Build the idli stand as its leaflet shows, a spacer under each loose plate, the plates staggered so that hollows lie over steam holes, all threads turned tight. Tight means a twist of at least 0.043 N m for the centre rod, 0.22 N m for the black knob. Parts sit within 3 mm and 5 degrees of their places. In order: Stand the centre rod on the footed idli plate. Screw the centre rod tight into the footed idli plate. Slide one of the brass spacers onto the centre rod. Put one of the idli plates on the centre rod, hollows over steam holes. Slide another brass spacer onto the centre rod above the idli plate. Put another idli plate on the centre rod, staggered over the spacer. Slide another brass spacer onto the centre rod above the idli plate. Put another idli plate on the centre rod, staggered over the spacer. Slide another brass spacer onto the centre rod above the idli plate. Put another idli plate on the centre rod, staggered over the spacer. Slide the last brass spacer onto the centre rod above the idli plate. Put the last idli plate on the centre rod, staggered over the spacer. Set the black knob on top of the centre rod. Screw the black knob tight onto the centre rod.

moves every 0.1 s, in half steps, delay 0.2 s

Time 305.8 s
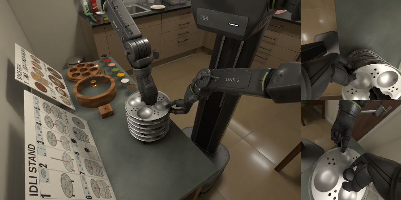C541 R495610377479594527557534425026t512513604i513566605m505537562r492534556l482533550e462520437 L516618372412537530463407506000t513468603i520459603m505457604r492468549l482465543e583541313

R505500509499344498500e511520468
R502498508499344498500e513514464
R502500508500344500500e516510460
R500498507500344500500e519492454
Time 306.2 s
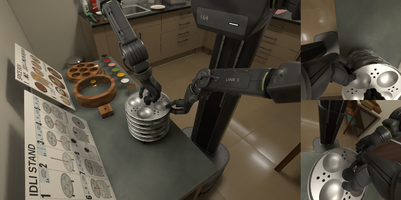C541 R495610377467594502594533494026t512513604i513566605m505537562r492534556l482533550e463524434 L516618372412537530463407506000t513468603i520459603m505457604r492468549l482465543e583541313

R499498505500346500500
R497498507503358501500
R496498505503378501500e514488468
R498500504501416502500
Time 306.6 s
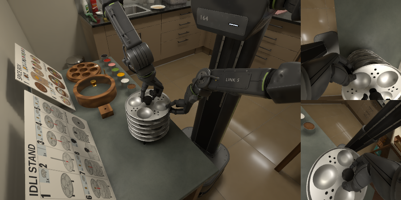C541 R495610378477594476567533567026t512513604i513566605m505537562r492534556l482533550e466524428 L516618372412537530463407506000t513468603i520459603m505457604r492468549l482465543e583541313

hold
R501498502
hold
hold
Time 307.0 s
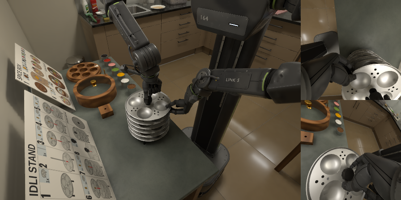C541 R495610378492595469523532592026t512513604i513566605m505537562r492534556l482533550e467523424 L516618372412537530463407506000t513468603i520459603m505457604r492468549l482465543e583541313

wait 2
R499500503t500505500i500495500
R499500503500498500500
Ri500495500
Rt500501500i500499500
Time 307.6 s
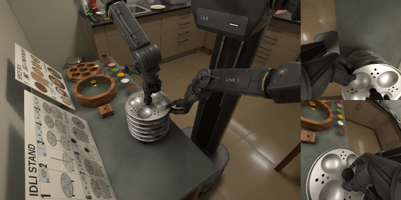C541 R495610378493595468521532592025t512513604i513565605m505537562r492534556l482533550e467522424 L516618372412537530463407506000t513468603i520459603m505457604r492468549l482465543e583541313

R501500502t501504499i501494499
Rt501510498i501489498m500500498r500500498l500500498
Rt502515497i502485496m500500497
R501500502500506500500r500500497
R503498501500528500500t502515497i502485497m500500497l501500498
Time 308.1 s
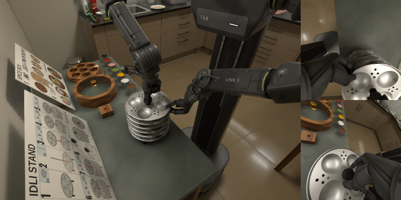C541 R495610378493595468520532593019t512517604i513561605m505537561r492534555l482533549e467523424 L516618372412537530463407506000t513468603i520459603m505457604r492468549l482465543e583541313

R504498500500558500500i501486497r500500498
R504498500498596501500m500500497r500500498l501500498e491506517
R506500499498624501500r500500498l500500498
R506500499500642500500
